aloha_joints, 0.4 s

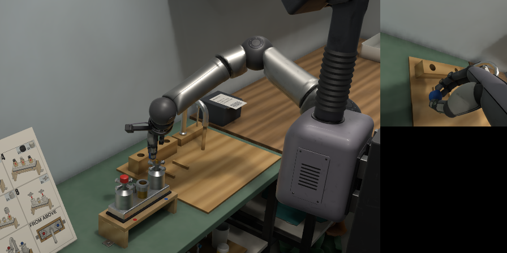R joints 111 24 54 97 -104 -82 128, 537 -102 120, 1 0 -100, 57 -82 0, 15, tips 13 25 105, 20 52 105, 5 52 105, -8 34 50. Torso joints 772. Base. Camera -210 1127 928, 41 -79 -45, -87 -49 7
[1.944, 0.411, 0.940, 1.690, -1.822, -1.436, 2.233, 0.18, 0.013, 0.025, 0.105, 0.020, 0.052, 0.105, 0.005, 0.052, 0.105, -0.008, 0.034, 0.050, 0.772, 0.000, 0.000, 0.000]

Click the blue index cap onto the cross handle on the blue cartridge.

[2.100, 0.296, 1.089, 1.811, -1.620, -1.608, 2.307, 0.00, 0.014, 0.034, 0.103, 0.019, 0.048, 0.104, 0.006, 0.047, 0.104, -0.008, 0.035, 0.048, 0.771, 0.000, 0.000, 0.000]
